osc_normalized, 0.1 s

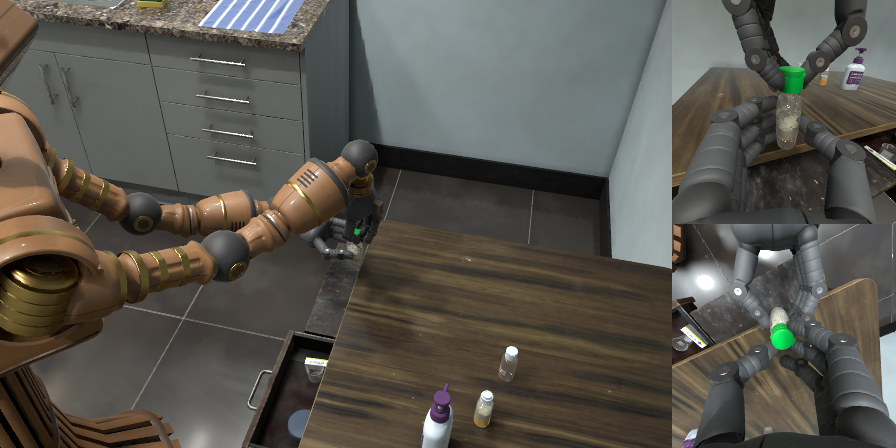R 733 -95 866, 6 6 -100, 90 42 8, 8, tips 0 -15 143, 23 12 146, 0 11 146, -23 0 144. L 727 -77 810, 40 -91 0, -91 -40 1, 19, tips 0 23 144, 23 -14 147, 0 -14 146, -23 -12 147. Camera 131 -1068 1931, 36 65 -67, 87 -49 -1

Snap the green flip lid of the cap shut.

[-0.015, -0.008, 0.000, 0.002, -0.004, -0.305, 1.00, 0.000, 0.000, 0.000, 0.000, 0.000, 0.000, 0.000, 0.000, 0.000, 0.000, 0.000, 0.000, -0.001, -0.001, 0.000, 0.000, 0.000, 0.000, 0.93, 0.000, 0.000, 0.000, 0.000, 0.000, 0.000, 0.000, 0.000, 0.000, 0.000, 0.000, 0.000]
